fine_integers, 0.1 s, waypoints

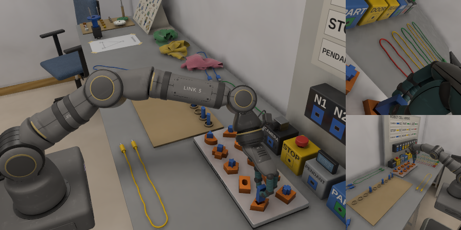R 576 -258 86, -5 -3 -100, 0 -100 3, 7, tips 12 29 104, 20 49 106, 5 49 105. Base. Camera 248 -642 635, 25 79 -56, 93 -35 -7
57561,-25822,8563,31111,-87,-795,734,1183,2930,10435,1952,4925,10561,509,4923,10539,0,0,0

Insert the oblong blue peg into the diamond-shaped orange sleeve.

57491,-25775,6913,31128,-52,-674,0,1366,3981,10098,1862,4369,10380,456,4441,10282,0,-44,-1
